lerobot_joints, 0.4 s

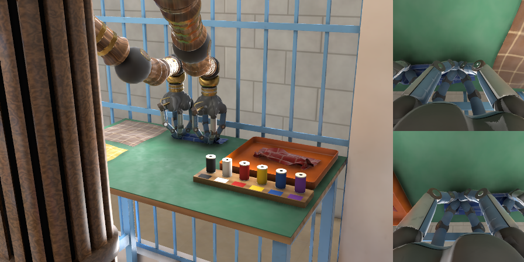R joints -28 53 14 24 -11 -75 -24, 784 83 5, 0 0 -100, 70 72 0, 12, tips 0 -13 176, 12 0 173, 1 18 174, -9 3 176. L joints -30 44 64 59 -39 -84 -65, 779 227 5, 1 0 -100, -72 70 -1, 6, tips 0 9 178, 9 -1 178, 1 -16 173, -12 -4 179. Torso joints 515. Base. Camera -643 -750 618, 80 50 -33, 52 -85 -2
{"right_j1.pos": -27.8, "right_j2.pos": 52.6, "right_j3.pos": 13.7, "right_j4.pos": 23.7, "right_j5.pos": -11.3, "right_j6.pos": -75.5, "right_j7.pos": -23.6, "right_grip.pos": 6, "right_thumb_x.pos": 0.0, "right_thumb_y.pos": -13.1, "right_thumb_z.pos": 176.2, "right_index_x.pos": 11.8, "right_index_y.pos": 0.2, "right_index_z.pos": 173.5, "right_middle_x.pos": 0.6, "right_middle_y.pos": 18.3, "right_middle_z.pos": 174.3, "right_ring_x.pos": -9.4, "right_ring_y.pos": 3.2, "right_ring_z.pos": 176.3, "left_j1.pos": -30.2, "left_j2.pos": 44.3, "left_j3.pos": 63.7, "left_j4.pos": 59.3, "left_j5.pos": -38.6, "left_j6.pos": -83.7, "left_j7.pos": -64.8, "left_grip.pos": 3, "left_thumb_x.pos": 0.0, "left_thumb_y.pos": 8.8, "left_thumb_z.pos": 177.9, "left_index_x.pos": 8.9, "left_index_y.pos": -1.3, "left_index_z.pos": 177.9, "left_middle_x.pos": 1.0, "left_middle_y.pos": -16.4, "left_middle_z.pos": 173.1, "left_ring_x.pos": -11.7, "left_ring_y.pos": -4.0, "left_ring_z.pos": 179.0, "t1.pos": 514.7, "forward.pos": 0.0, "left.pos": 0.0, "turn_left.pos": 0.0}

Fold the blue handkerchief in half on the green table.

{"right_j1.pos": -30.1, "right_j2.pos": 45.9, "right_j3.pos": 13.7, "right_j4.pos": 39.6, "right_j5.pos": -10.9, "right_j6.pos": -81.8, "right_j7.pos": -24.2, "right_grip.pos": 0, "right_thumb_x.pos": 0.0, "right_thumb_y.pos": 6.4, "right_thumb_z.pos": 163.0, "right_index_x.pos": -11.1, "right_index_y.pos": 0.2, "right_index_z.pos": 157.5, "right_middle_x.pos": 0.3, "right_middle_y.pos": -6.5, "right_middle_z.pos": 157.8, "right_ring_x.pos": 20.9, "right_ring_y.pos": -0.2, "right_ring_z.pos": 153.1, "left_j1.pos": -33.0, "left_j2.pos": 43.1, "left_j3.pos": 64.0, "left_j4.pos": 65.0, "left_j5.pos": -36.6, "left_j6.pos": -84.6, "left_j7.pos": -66.0, "left_grip.pos": 0, "left_thumb_x.pos": 0.0, "left_thumb_y.pos": -14.2, "left_thumb_z.pos": 161.8, "left_index_x.pos": -24.7, "left_index_y.pos": 0.4, "left_index_z.pos": 151.7, "left_middle_x.pos": 0.4, "left_middle_y.pos": 5.7, "left_middle_z.pos": 157.9, "left_ring_x.pos": 24.0, "left_ring_y.pos": 0.3, "left_ring_z.pos": 151.4, "t1.pos": 514.8, "forward.pos": 0.0, "left.pos": -0.1, "turn_left.pos": 0.0}
